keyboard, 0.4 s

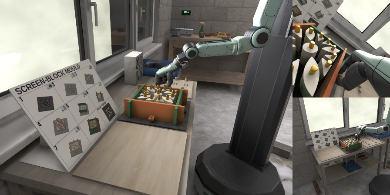R 105 401 1046, -2 100 0, -96 -2 26, 2, tips 20 41 149, 21 70 150, 8 54 76, -13 52 67. Base. Camera 466, 1 40 92, 100 -2 0

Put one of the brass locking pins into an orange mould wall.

> f9 x2
